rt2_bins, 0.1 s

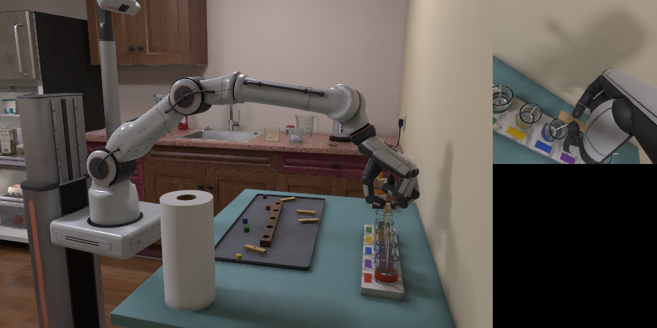R 873 82 142, -6 -1 -100, 99 8 -6, 1, tips 25 50 155, 26 82 156, 9 64 89, -14 60 79, -31 60 72. Base. Camera 938 -971 486, -39 89 -22, 92 40 0

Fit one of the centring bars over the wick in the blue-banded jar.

0 128 128 122 128 128 128 255 128 128 128 128 128 128 128 128 128 128 128 128 128 128 128 128 128 128
